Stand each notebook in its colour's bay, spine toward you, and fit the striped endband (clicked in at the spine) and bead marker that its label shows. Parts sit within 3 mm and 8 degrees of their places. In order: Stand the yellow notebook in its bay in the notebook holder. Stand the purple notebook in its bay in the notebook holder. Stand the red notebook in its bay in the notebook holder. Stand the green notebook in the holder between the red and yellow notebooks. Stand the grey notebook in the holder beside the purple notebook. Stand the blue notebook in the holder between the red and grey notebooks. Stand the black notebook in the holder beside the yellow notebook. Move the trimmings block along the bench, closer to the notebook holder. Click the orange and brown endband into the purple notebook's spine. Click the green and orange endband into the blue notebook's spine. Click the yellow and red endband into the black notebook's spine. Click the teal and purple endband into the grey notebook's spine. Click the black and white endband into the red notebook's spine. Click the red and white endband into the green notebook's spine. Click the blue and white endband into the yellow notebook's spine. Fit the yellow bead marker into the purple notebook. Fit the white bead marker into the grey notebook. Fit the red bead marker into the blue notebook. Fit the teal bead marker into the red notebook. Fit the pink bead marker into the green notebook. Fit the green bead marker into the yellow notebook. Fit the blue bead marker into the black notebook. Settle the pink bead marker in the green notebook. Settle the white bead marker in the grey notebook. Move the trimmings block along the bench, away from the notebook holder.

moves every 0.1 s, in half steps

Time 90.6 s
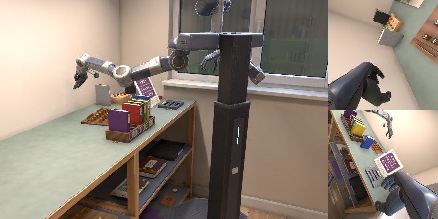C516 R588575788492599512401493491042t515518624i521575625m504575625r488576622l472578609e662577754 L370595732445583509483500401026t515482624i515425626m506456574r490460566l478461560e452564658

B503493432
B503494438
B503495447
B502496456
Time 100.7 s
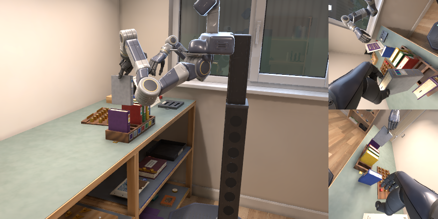C516 R494575743486599503436494423042t515518624i521575625m504575625r488576622l472578609e570577772 L452561634452587510462489408014t515474624i515434625m506455563r490457556l478458551e488562555

hold
hold
hold
L503514497500500498500
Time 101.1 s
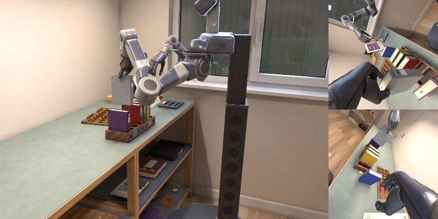C516 R494575744486599503436493423042t515518624i521575625m504575625r488576622l472578609e570577773 L452561635452587509462489408014t515474624i515434625m506455563r490457556l478458551e488562555

L502534500497500497500
L502552502495500495500
L503566503494500493500
L502570502494502493500e516536501
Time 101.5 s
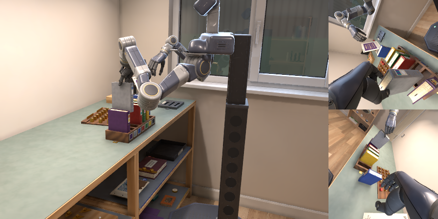C516 R494575744486599503436493423042t515518624i521575625m504575625r488576622l472578609e570577773 L452572635456589507462488408014t515474624i515434625m506455563r490457556l478458551e491568556

L502566500494502493500e516532501
L502550500e515526501
L504534499e511520502
L504516499e506510501
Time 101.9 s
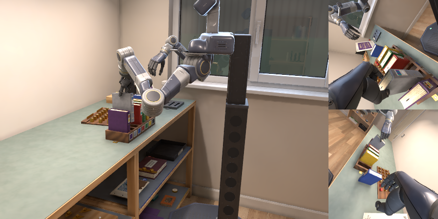C516 R494575744486599503436493423042t515518624i521575625m504575625r488576622l472578609e570577772 L452584635459591505461487409014t514474624i515434625m506455563r490457556l478458551e494574556

hold
hold
hold
hold
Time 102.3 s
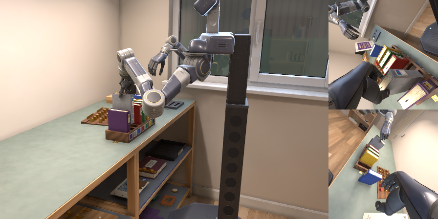C516 R494575744486599503436493423042t515518624i521575625m504575625r488576622l472578609e570577772 L452585635459591505461487409014t514474624i515434625m506455563r490457556l478458551e494575556

hold
hold
L502510500497498497500
L502520500497498495500
